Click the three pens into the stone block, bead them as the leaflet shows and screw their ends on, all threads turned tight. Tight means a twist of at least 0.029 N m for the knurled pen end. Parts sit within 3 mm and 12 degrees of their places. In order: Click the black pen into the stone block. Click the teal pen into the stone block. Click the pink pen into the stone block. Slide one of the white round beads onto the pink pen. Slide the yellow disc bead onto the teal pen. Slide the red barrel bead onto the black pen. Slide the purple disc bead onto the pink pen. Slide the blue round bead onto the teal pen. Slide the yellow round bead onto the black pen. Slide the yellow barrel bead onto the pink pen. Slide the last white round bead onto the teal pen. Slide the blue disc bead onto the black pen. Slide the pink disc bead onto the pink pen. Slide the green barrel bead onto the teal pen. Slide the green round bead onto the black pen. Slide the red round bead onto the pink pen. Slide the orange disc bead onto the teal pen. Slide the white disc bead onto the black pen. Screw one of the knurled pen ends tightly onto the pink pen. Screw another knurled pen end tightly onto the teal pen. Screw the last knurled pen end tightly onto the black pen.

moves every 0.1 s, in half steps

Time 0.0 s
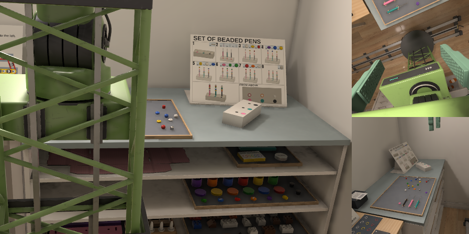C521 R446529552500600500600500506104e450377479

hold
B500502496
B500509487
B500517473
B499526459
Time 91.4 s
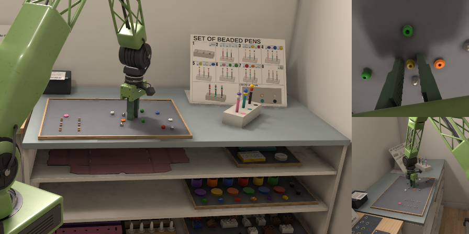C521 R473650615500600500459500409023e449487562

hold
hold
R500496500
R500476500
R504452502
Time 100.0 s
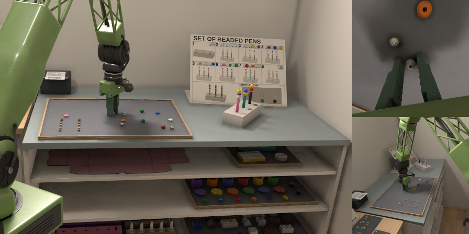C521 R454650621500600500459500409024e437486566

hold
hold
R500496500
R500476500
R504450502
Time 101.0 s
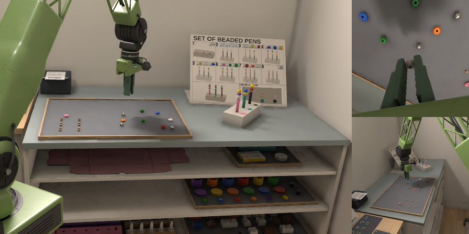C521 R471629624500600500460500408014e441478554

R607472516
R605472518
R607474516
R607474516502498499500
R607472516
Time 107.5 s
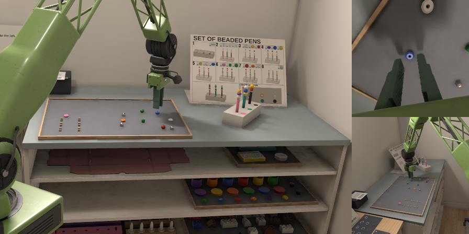C521 R495643632500600500467500406024e459493564

R501526502
R501532502
R501524502
R500518500
R500510500
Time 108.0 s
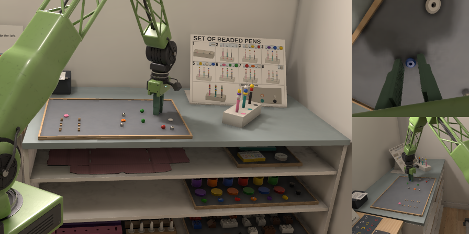C521 R495649632500600500467500406024e461496567

R500504500
R500502500500498500489
hold
R500500500
hold
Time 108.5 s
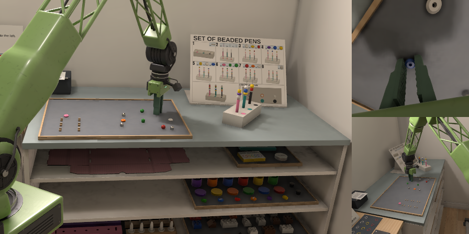C521 R495650632500600500467500405016e461497568

R500496500
R500478500
R503454500
R515428503
R533416508
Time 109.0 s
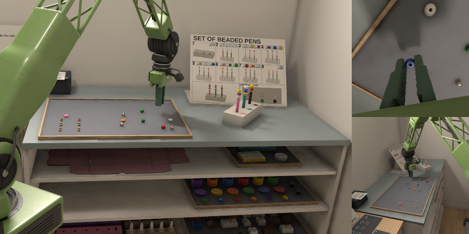C521 R497638633500600500467500405016e460492563

R557426514500502500500
R579442522
R592456524
R595460524
R597464524500502500500
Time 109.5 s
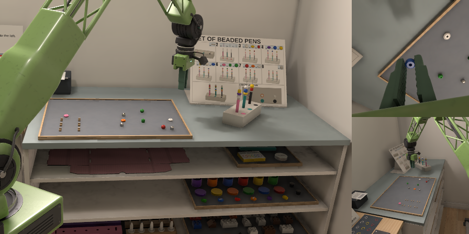C521 R519624638500600500467500406016e467492559

R597466524
R597466524500502500500
R596464526
R596466526500502500500
R596466526
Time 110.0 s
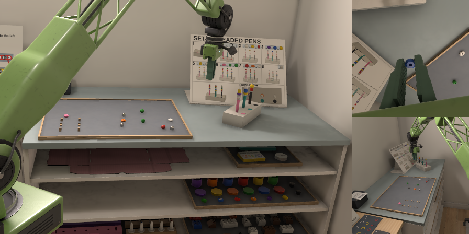C521 R545614645499600500465499406016e481502561

R597464524
R597466524502502499500
R597472524
R597478524
R599492526
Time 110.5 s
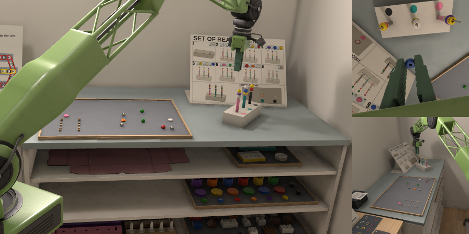C521 R571606651499600500464500407016e495518565

R595504524
R575512520
R551512514
R525508508
hold
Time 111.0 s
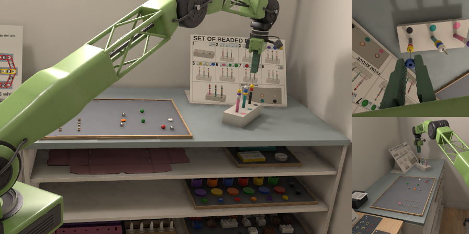C521 R585608655500600500464500407016e507537570

hold
hold
R500510503
R500518503
R501522502
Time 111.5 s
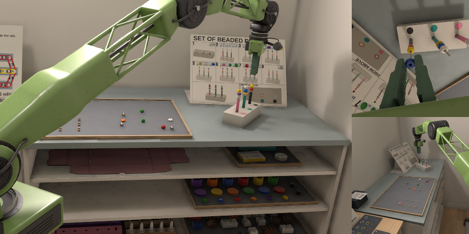C521 R585611655500600500464500407016e507537570

R500520500
R499524498
R499532498
R500534500
R500532500
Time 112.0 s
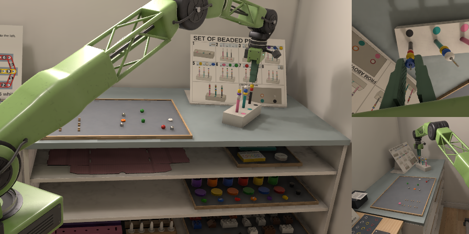C521 R585618655500600500464500407016e508538571

R500520500
hold
R500500500
hold
R500500500500500500508
hold
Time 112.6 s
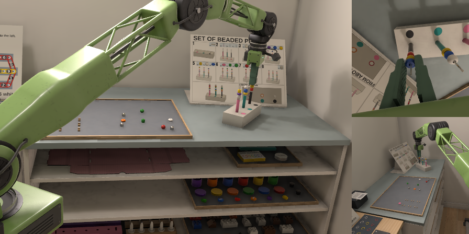C521 R585620655500600500464500407019e508539571

hold
hold
R500496500
R500478500
R497454500
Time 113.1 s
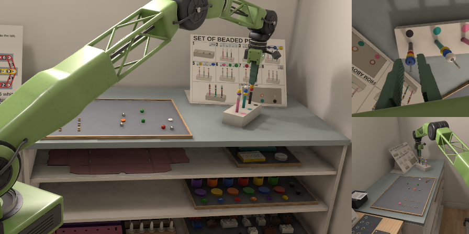C521 R585617655500600500464500407024e508539571

R486430496
R468422491
R437450483
R412484478
R400506473
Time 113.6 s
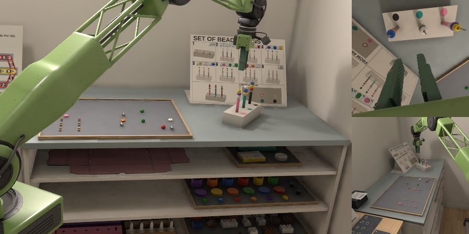C521 R570605651500600501464501407024e498521566

R399514471500502500500
R397518472
R397520472498502501500
R396520471
R396520471
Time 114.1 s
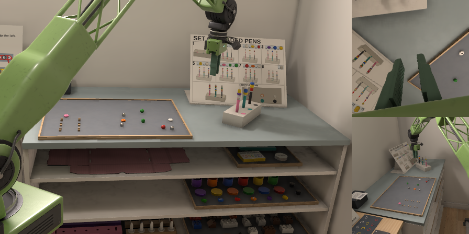C521 R543611644500600500463500407024e481501560

R397518472
R397518472
R397520472498502501500
R397518472
R397520472
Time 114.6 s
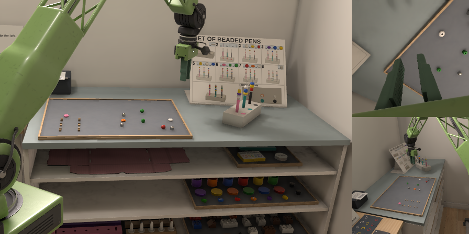C521 R515616636500600500462500407024e466489555

R396520471
R397520472500502500500
R399520471
R397520472
R397520472
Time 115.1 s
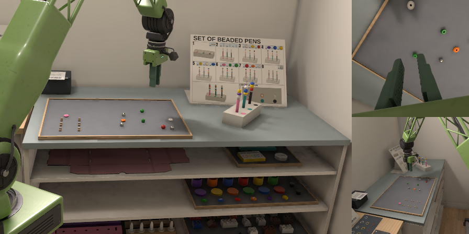C521 R488622629501600500461500408024e451480552

R397522472
R397520470
R397520472498502501500
R397520472
R397520472
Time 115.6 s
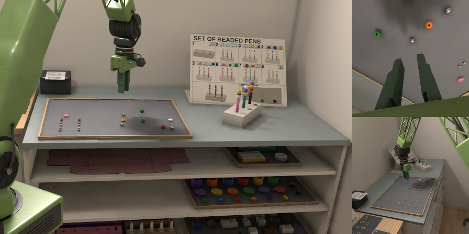C521 R460627621501600500460500408024e437475551

R397520472
R397520472501502502500
R397520472
R399520471
R397524472
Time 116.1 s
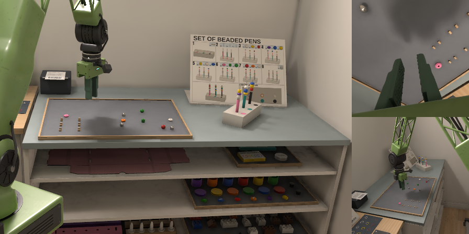C521 R433633614500600501459501409024e423473551

R403532473
R411540476
R433542481
R456536488
R479520494
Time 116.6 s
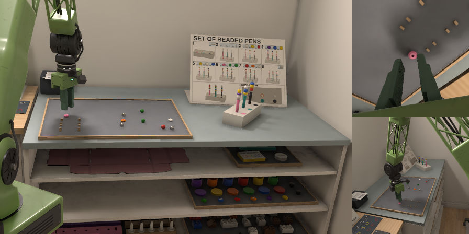C521 R415642609500600500459500409024e411475556

R493508498
hold
hold
R500512500
R500522497500502500500
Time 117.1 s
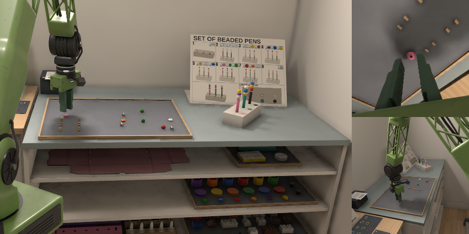C521 R415644609500600500459500409024e411476558

R500530497
R500528497
R500520500
R500512500
hold
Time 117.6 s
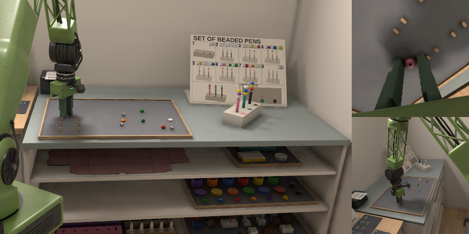C521 R415650608500600500459500409024e411480563

hold
R498500501500500500490
hold
hold
hold
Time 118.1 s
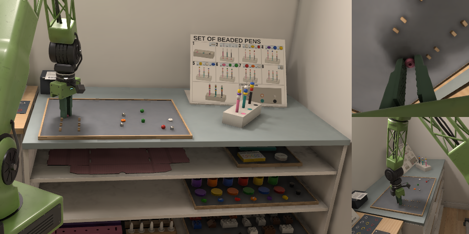C521 R415650608500600500459500409016e411480563

R500496500
R500476500500500500497
R506452500
R520430501
R539422506
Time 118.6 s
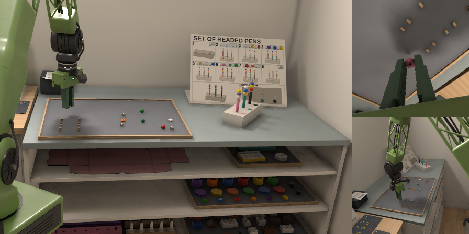C521 R417638609500600500459500409016e412474555

R567432508
R589454511
R601470513
R604476513499498498500
R605478512
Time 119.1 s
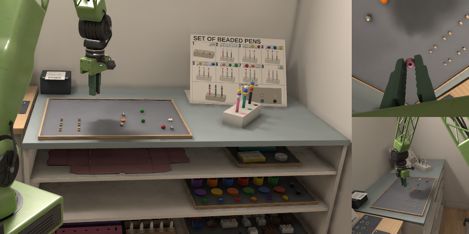C521 R442627612500600500459500409016e424470547

R605480512
R605478512500500500500
R605480515
R604480513
R605478512
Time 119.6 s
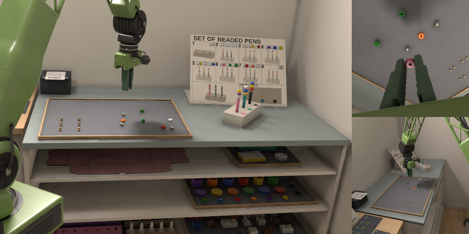C521 R470622615499600500460500409016e439472545

R605478512
R604480513
R604480513
R604478513
R604478513502498499500
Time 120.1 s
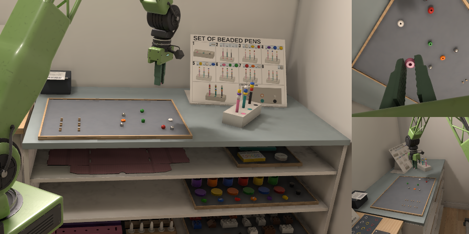C521 R498616619499600500460500409016e453475544

R604480513
R605480512
R605478512
R604478513
R604480513
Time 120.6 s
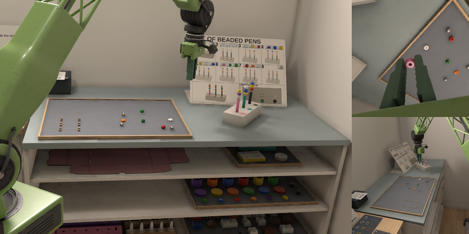C521 R526610622500600500460500408016e467482545

R604480513
R605480515499498498500
R607482514
R605490512
R603500512
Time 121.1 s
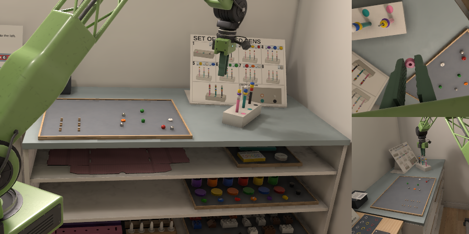C521 R554606625500600499461499408016e482492547

R597508514
R577512510
R553512507
R525506502
R508504501
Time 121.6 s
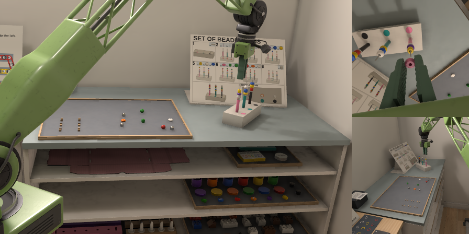C521 R569608627500600499461499408016e494502550

hold
hold
R500512500
R500522500
R500528500
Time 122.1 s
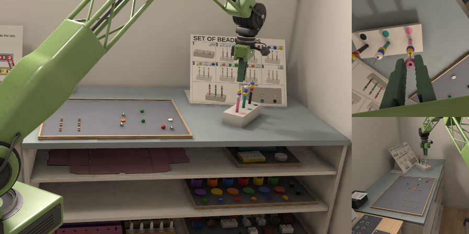C521 R569611627500600499461499408016e494503551

R500526500
R500530500
R500536500
R500526500
hold
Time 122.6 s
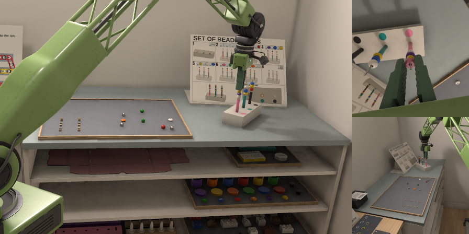C521 R569618627500600499461500408016e496505552

hold
hold
hold
R500500500501500502508
hold
R500500500500500500500
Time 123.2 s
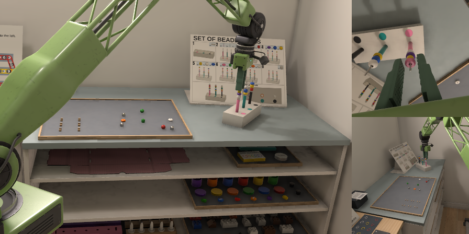C521 R569618627500600500461500408024e496505552

hold
R500486500
R500462500
R486442496
R461436491
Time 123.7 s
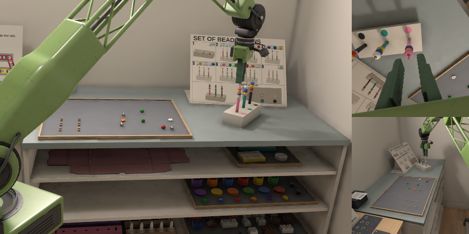C521 R567610627500600500461500408024e494502550

R432454485
R408488479
R395520477
R395536477
R398544477500502500500
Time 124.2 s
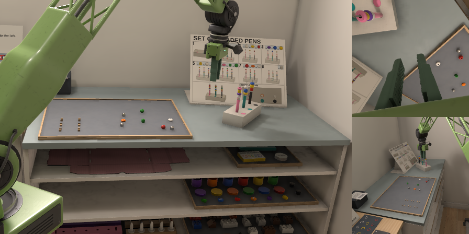C521 R544609622500600500461500408024e479489546

R400548478
R397544478
R398546477
R398546477498502501500
R400546478
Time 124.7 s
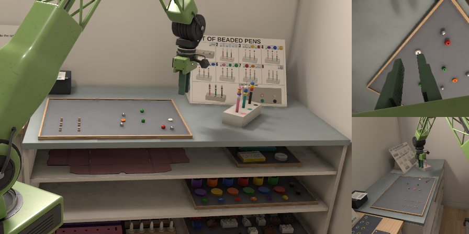C521 R517622616501600500460500408024e466482545

R400546478
R400546478
R402550479
R408556479501502502500
R422556483
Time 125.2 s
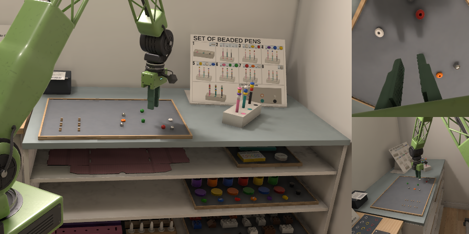C521 R489637609500600500459500409024e456480549

R444546487
R471530494
R489514496
hold
hold
hold
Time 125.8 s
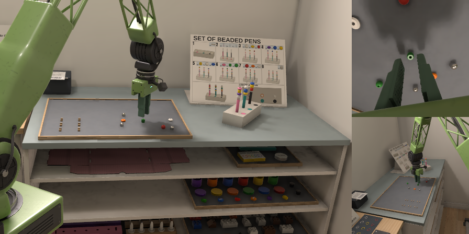C521 R483643608500600500459500409024e454482553

R500512500
R500526500
R498532501
R500526500
R500516500
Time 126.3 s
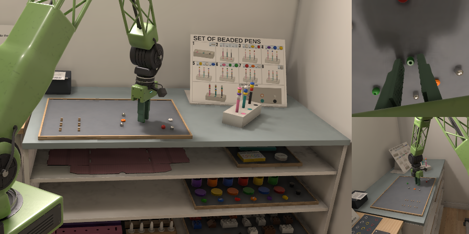C521 R483648608500600500459500409024e456485556

R500510500
hold
hold
R500500500500500500486
hold
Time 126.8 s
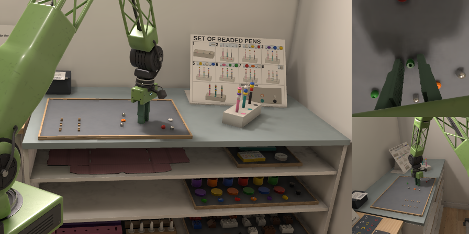C521 R483649608500600500459500409022e456486557

hold
hold
R500496500
R500476500500500500497
R504452502
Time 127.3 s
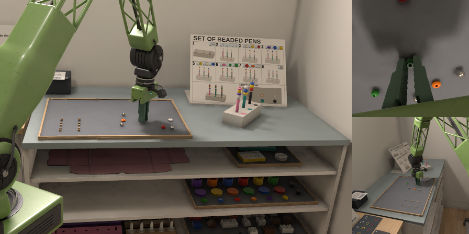C521 R483648608500600500459500409012e456485556

R518426506
R537414513
R562422520500498500500
R583438529
R595454534
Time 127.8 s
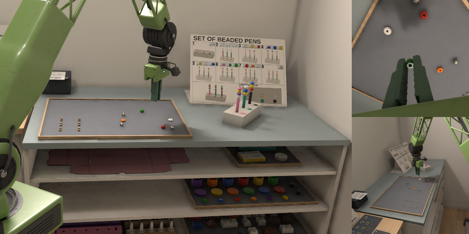C521 R495628613500600500460500409012e456478546

R598458534
R598462534499498498500
R598462534
R599460536500498500500
R600460533
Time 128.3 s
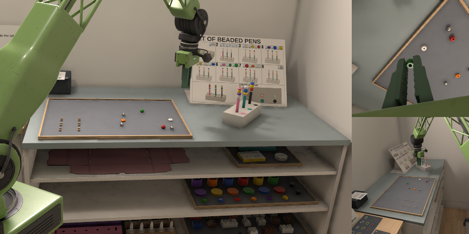C521 R522617622500600500461499408012e468484547

R598460534502498499500
R598462534
R599466536
R601470534500498500500
R602482536
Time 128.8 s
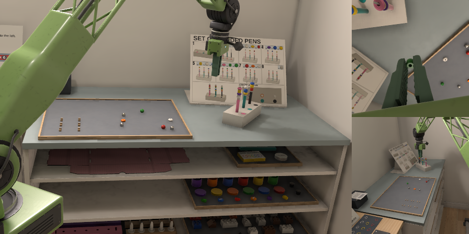C521 R548607631499600500462500407012e481494551

R604494538
R604508538
R597514536
R579516527
R554510520
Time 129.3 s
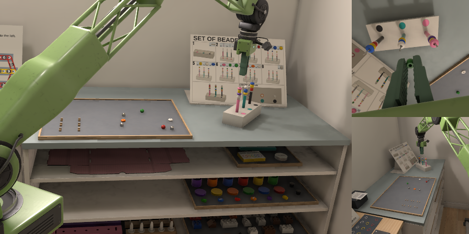C521 R573608640499600500462499407012e498513558

R528504511
hold
hold
hold
R501512502
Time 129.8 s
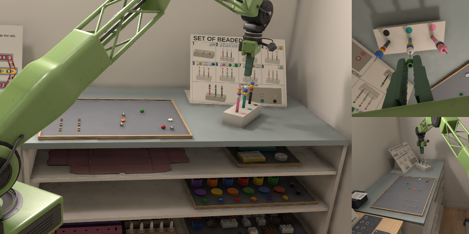C521 R577609641500600500462500407012e500516560

R501520502
R500526500
R499524498
R500528500
R500532500
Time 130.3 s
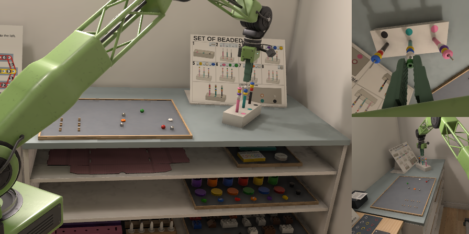C521 R577615641500600500462500407012e501518561

R500522500
hold
R500500500
hold
R500500500500500500512
hold
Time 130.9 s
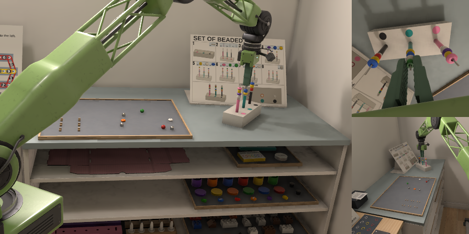C521 R577618641500600500462500407013e501519561

hold
hold
R500496500
R500476500
R496454501
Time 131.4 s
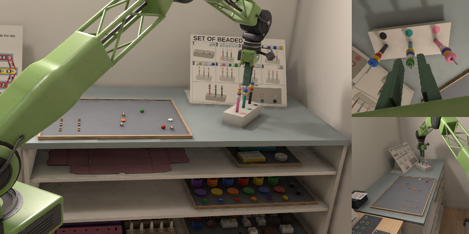C521 R577616641500600500462500407024e501519561

R475440498
R446442496
R418466494
R401500493
R394528491500498500500
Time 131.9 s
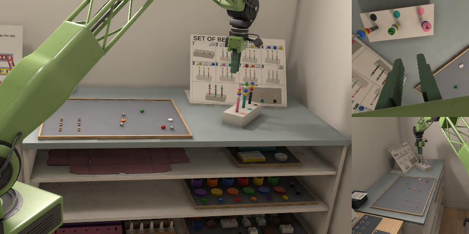C521 R561606640500600500462500407024e490505557

R396534489
R397538491498498501500
R398542492498498501500
R398540492500498500500
R397538491500498500500
